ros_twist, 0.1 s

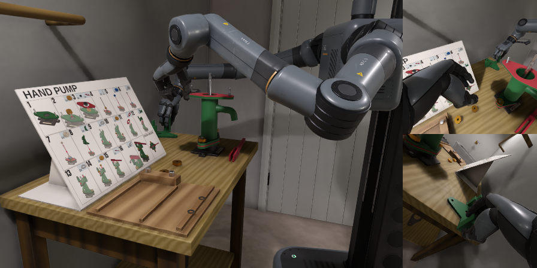R 709 -225 33, 16 16 -97, 25 95 20, 31, tips 17 23 123, 26 71 124, 6 71 125, -13 40 67. L 575 177 211, -20 -45 -87, -92 39 0, 30, tips 16 -23 124, 26 -70 125, 6 -70 125, -13 -40 66. Base. Camera 396 1016 326, 13 -96 -26, -99 -14 1

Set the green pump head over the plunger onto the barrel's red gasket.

right_twist: {linear: {x: -0.003, y: -0.001, z: -0.008}, angular: {x: 0.00, y: 0.00, z: 0.00}}
right_gripper: {position: 0.031}
right_thumb: {thumb_x: 0.000, thumb_y: 0.000, thumb_z: 0.000}
right_index: {index_x: 0.000, index_y: 0.000, index_z: 0.000}
right_middle: {middle_x: 0.000, middle_y: 0.000, middle_z: 0.000}
right_ring: {ring_x: 0.000, ring_y: 0.000, ring_z: 0.000}
left_twist: {linear: {x: 0.000, y: 0.000, z: 0.000}, angular: {x: 0.00, y: 0.00, z: 0.00}}
left_gripper: {position: 0.031}
left_thumb: {thumb_x: 0.000, thumb_y: 0.000, thumb_z: 0.000}
left_index: {index_x: 0.000, index_y: 0.000, index_z: 0.000}
left_middle: {middle_x: 0.000, middle_y: 0.000, middle_z: 0.000}
left_ring: {ring_x: 0.000, ring_y: 0.000, ring_z: 0.000}
cmd_vel: {linear: {x: 0.000, y: 0.000}, angular: {z: 0.00}}
